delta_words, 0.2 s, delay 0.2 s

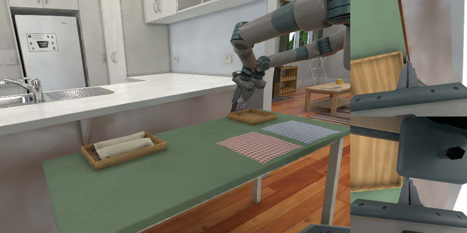R 453 304 1542, -25 88 40, -48 -47 74, 2. L 359 304 1481, -25 88 40, -48 -47 74, 2. Base. Camera 413, -1 25 97, 100 5 0

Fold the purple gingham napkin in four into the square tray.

R right 22 down 13 near 35 tipaway 0 close 2 L right 22 down 14 near 36 tipaway 0 close 2 B500500500
